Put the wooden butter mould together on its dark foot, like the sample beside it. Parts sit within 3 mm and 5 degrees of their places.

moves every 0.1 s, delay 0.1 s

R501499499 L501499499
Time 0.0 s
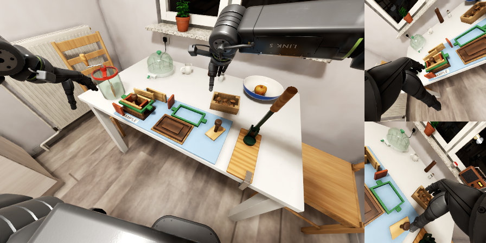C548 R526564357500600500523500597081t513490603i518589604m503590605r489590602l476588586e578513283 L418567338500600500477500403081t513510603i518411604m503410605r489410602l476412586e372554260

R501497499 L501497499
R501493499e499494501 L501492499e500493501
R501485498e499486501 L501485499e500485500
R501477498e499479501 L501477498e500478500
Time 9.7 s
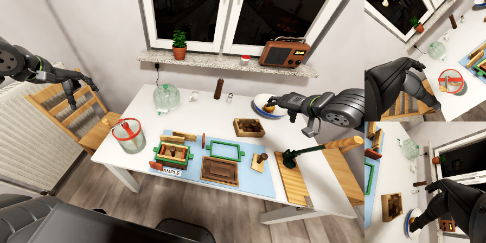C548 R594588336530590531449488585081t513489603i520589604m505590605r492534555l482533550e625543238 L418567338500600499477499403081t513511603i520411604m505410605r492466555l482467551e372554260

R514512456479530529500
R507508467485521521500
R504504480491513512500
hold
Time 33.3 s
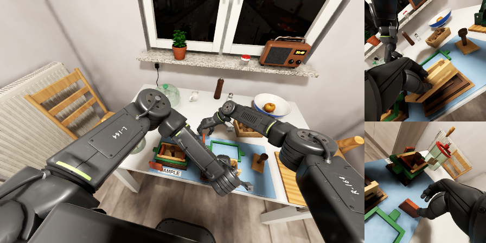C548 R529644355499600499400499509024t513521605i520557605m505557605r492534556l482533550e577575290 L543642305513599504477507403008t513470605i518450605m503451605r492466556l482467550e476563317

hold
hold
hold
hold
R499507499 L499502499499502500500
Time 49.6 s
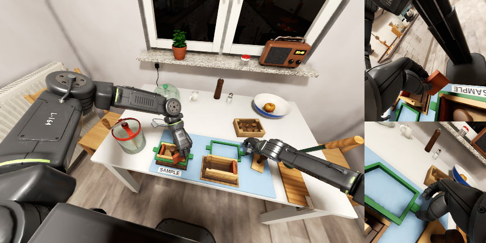C548 R583655337488599502518500598036t512515604i519564606m505564606r492534556l482533550e615577253 L499627318505600492450510586008t513471604i518451605m504451605r492466556l482467550e426552320

L552498503497461496500
L551498502498461495500
L547502502498464495500
L541507501499469495500
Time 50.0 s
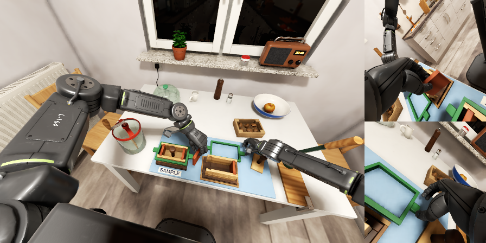C548 R583656337488599502518500598036t512515604i519564606m505564606r492534556l482533550e615577253 L518627319512599492417514554008t513471604i518451605m504451605r492466556l482467550e430554321

L530514501499477496500
L519519500500485497500
L508516500
R499499500
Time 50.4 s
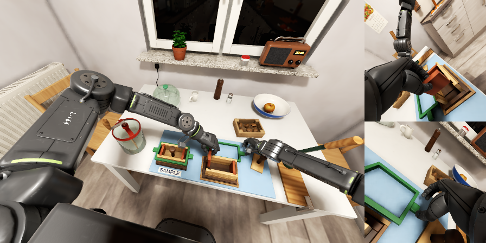C548 R583656337488599502518500598036t512515604i519564606m505564606r492534556l482533550e615577253 L529631320518598495405519526008t513471604i518451605m504451605r492466556l482467550e438553323

hold
hold
hold
L499503497499501496500
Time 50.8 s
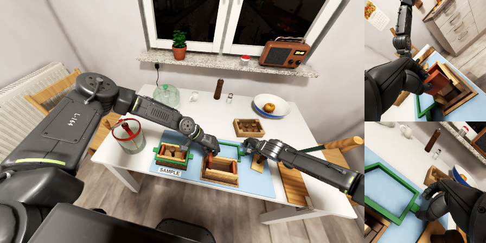C548 R583656337488599502518500598036t512515604i519564606m505564606r492534556l482533550e615577253 L530634320519598496405519524008t513471604i518451605m504451605r492466556l482467550e439554323

L498506496499502492500
L497507497499502493500
L496506499
L496504500
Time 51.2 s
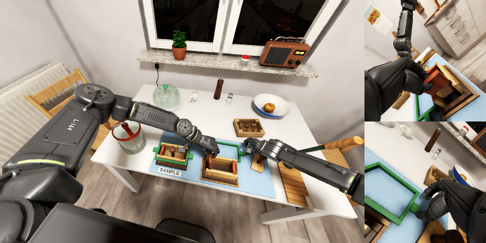C548 R583656337488599502518500598036t512515604i519564606m505564606r492534556l482533550e615577253 L530636319525597494407526525008t513471604i518451605m504451605r492466556l482467550e435561321

L497503500
L499503499500500501500
L501503498501500503500
L505505497502500509500
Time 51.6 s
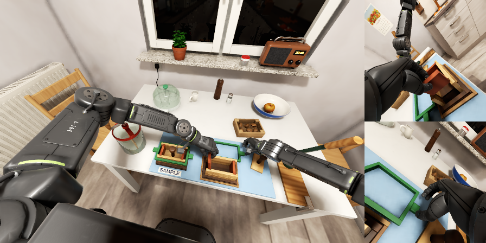C548 R583656337488599502518500598036t512515604i519564606m505564606r492534556l482533550e615577253 L530637319525597494407526525008t513471604i518451605m504451605r492466556l482467550e434564321

L508509497503500513500
L508515498503500514500
L507520499503500511500
L503524499
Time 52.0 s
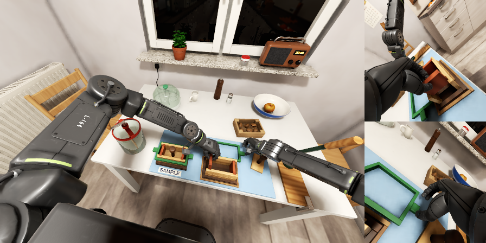C548 R583656337488599502518500598036t512515604i519564606m505564606r492534556l482533550e615577253 L532641319511599497404512526008t513471604i518451605m504451605r492466556l482467550e444556323

L500525499
L498524499
L499520499500500500500
L499512498
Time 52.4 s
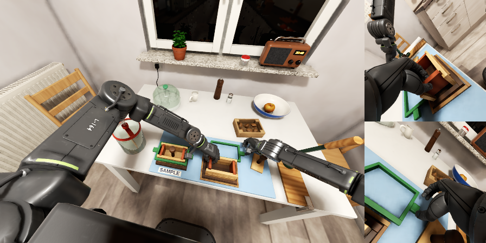C548 R583656337488599502518500598036t512515604i519564606m505564606r492534556l482533550e615577253 L532650319508600498404508526008t513471604i518451605m504451605r492466556l482467550e450560323

L499505499
hold
hold
hold
Le496508499
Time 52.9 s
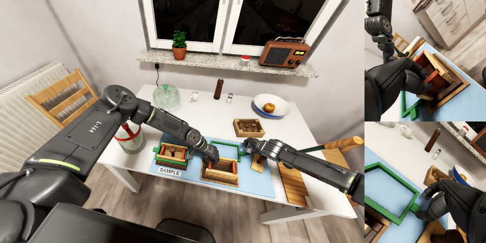C548 R583656337488599502518500598036t512515604i519564606m505564606r492534556l482533550e615577254 L532652319507600498404508526008t513471604i518451605m504451605r492466556l482467550e450563322

L499500498e491515498
Le486523496
Le481531493
L499500499e481536490
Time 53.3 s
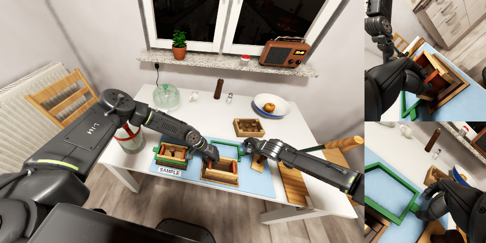C548 R583655337488599502518500598036t512515604i519564606m505564606r492534556l482533550e615577253 L532652319507600498404508527008t513471604i518451605m504451605r492466556l482467550e448566322

Le481540487
Lt499498500i500501500m499500500e483542484
Lt499499500i500501500m500500501e487535485
L499499499t500499500i500500499m501500500
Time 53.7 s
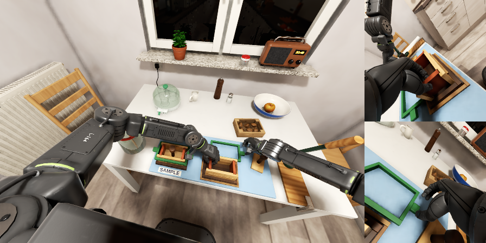C548 R583655337488599502518500598036t512515604i519564606m505564606r492534556l482533550e615577253 L533652319507600498404508527009t512472605i518450605m503451605r492466556l482467550e441579318

L499498500t500500499i500499500m500500499e496512494
Lt501501499i500498500m500499499
L499496499t500502500i500498500m500498500
L499495499t500504500i499496500m500496500
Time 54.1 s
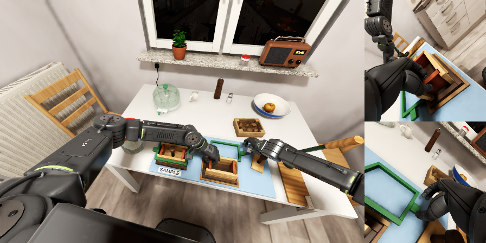C548 R583655337488599502518500598036t512515604i519564606m505564606r492534556l482533550e615577253 L532651319507600498404508526012t513473604i518449605m504449605r492466556l482467550e439584315

L499487500500499500500t500509500i500491500m500490500
L499478502500496500500t500511500i501490500m501489500
L500472508499485500500t500508500i502492500
L501474516498472501500i502496500
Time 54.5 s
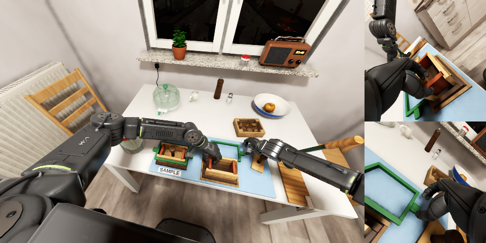C548 R583655337488599502518500598036t512515604i519564606m505564606r492534556l482533550e615577253 L532646319507600498403508523031t512482604i518439605m504439605r492466556l482467550e438583316

L502481524497461502500
L502490527496455502500
L503497529496452501500
L502500530496450500500
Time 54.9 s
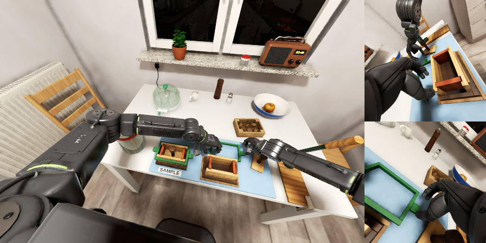C548 R583655337488599502518500598036t512515604i519564606m505564606r492534556l482533550e615577253 L533640328505600497403505478036t512485604i519437605m505437605r492466556l482467550e436580317

L502501531496450499500
L502501531496450499500
L502504530497451498500e524519492
L502508528497453498500e529513495
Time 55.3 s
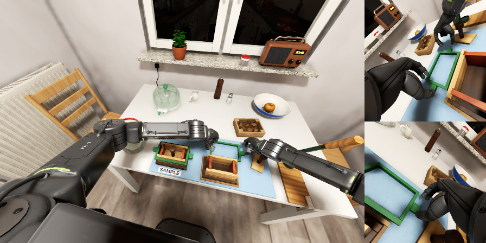C548 R583655337488599502518500598036t512515604i519564606m505564606r492534556l482533550e615577253 L534641337508600496427503432036t512485604i519437605m505437605r492466556l482467550e439588314

L501516523498460498500e528511494
L500525516498470499500
L500531509499481500500
L499533504
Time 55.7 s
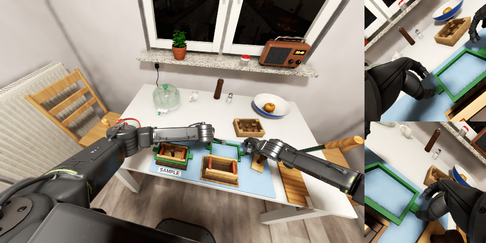C548 R583655337488599502518500598036t512515604i519564606m505564606r492534556l482533550e615577253 L535647347512599497471501404036t512485604i520437605m505437605r492466556l482467550e448593311

L499525501500496500500
L498514499
hold
hold
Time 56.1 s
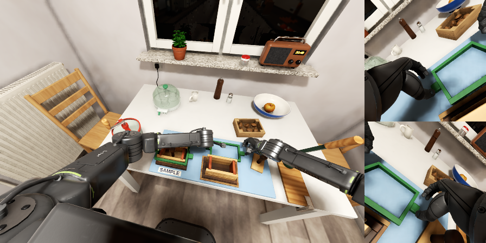C548 R583655337488599502518500598036t512515604i519564606m505564606r492534556l482533550e615577253 L535655348512599497477500403036t512485604i520437605m505437605r492466556l482467550e452597308

hold
R499506499 L499507499
R498514499 L499514499
R498520499 L499521499
R498521499 L499522500
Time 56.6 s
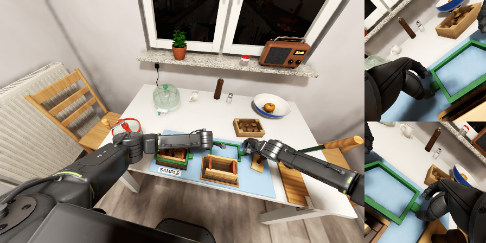C548 R583657337488599502518500598036t512515604i519564606m505564606r492534556l482533550e614578254 L535657348512599497477500403036t512485604i520437605m505437605r492466556l482467550e452598308

R499519499 L499520500
R499516499 L499516499
R499510499 L499509499
hold
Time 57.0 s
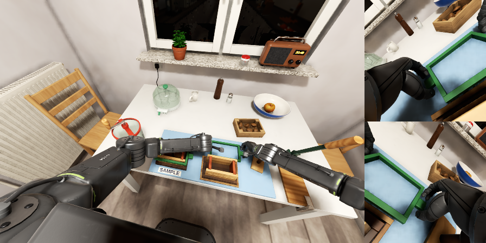C548 R583664337488599502518500598036t512515604i519564606m505564606r492534556l482533550e612582255 L536665348512599497477500403036t512485604i519437605m505437605r492466556l482467550e454600305

hold
hold
Rt500504500i500496499m500496499 Lt500497500i500502500m500502500
Rt500509500i500490499m500491499 Lt500491500i500508500m500508500
Rt500503500i500498500m500498500 Lt500496500i500504500m500504500
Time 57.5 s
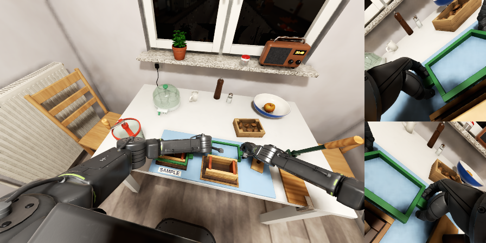C548 R583666337488599502518500598035t512516604i519563606m505563606r492534556l482533550e612583255 L535666348512599497477500403035t512484604i519437605m505437605r492466556l482467550e454601305

Rt501507498i500497499m500497499r500500498l500500499 Lt501494499i500502500r500500499
Rt500503500i500497500m500497500r500500499l500500499 Lt500499500i500502500m500502500
Rm500495500l501500500 Lt500497500i500505500m500504500
Rt500497501i500502501m500499501r500500501l500500501 Lt500497500
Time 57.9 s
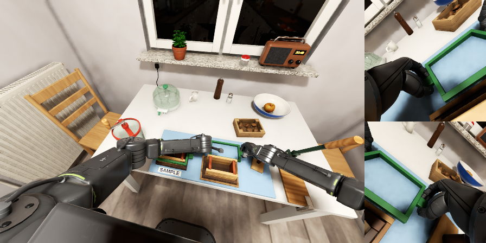C548 R583666337488599502518500598022t513523604i520557605m505557605r492534555l482533550e612583255 L535666348512599497477500403023t513478604i520442605m505442605r492467555l482467550e454601305

Rt500504499i500500499m500500499l501500500 Lt500499500i500501500m501500500
Rt501511497i500496499m500498498r500500498l500500498 L499500499t501493498i500502499m500502499
Rt501515496i499493498m500494497 Lt501488497i500505498m500504498r500500498l500500498
Rt501512497l500500498 Lt501485496i499507498m500507498
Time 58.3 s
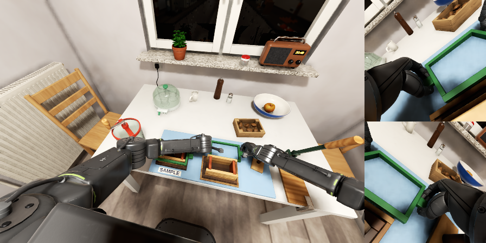C548 R583666337488599502518500598021t513523604i520557605m505557605r492534555l482533549e612583255 L535666348512599497477500403022t513478604i520444605m505444605r492467555l482467550e454601305

Rt501512497i499492498m500492498r500500498l501500498 Lr500500497l501500498
Rr500500498 Li499508498l501500498
Rt501513496r500500498l501500498 Lm499507497r500500498
Ri499494499r500500498l500500498 Lr500500498l500500498
hold
R499497499r500500498l500500498 L499497499i499507498m500506498r500500498l500500498
R499486499 L499487499e497493506
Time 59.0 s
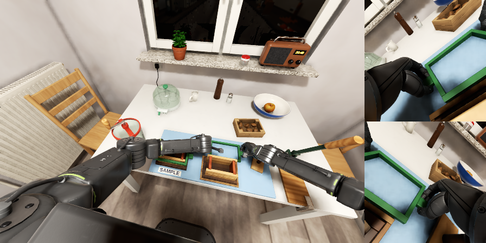C548 R583666337488599502518500598019t513524604i519556605m506555605r492533550l482533545e612583255 L535666348512599497477500403019t513477604i520445605m505445605r492467551l482467545e454601305

R499472499 L499473500e494489510
R499455499i500493498r500501499l500501499 L499455500r500499498l500499499e490483514
R498442498 L498442498e488480516
R495436492 L495436492e485478516
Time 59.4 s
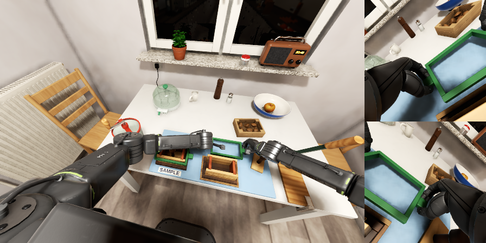C548 R583655337488599503519500598019t513524604i520556605m506555605r492534549l482534544e614579253 L535656348512599497477500403020t513477604i520445605m505445605r492466549l482467544e452598307

R490438483 L491439483499500499500e482481513
R482456468499500499500r499501499l500501500 L483458468e476485509
R475477454498500498500 L476481455498500498500e471485507
R471499446497500498500 L472504447498501498500r500499499l500499500e471484506
